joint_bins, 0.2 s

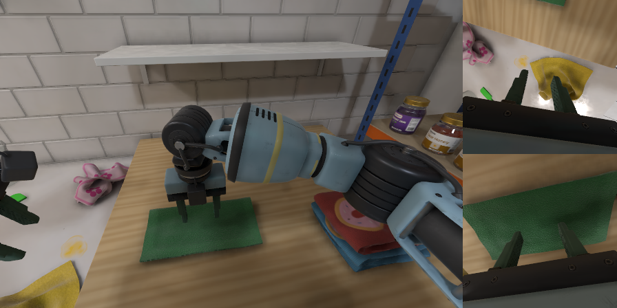R joints 119 8 -81 82 -94 98 71, 529 10 893, 0 0 -100, 3 -100 0, 59. L joints 151 62 -98 130 96 -89 -20, 438 260 1001, 30 2 -95, -95 -3 -30, 39. Torso joints 341. Base. Head -9 34. Camera 223 -13 1259, 82 -12 -57, -15 -99 0

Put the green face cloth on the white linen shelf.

124 129 126 130 125 125 131 138 128 128 128 128 128 128 128 91 128 128 128 128 128 128
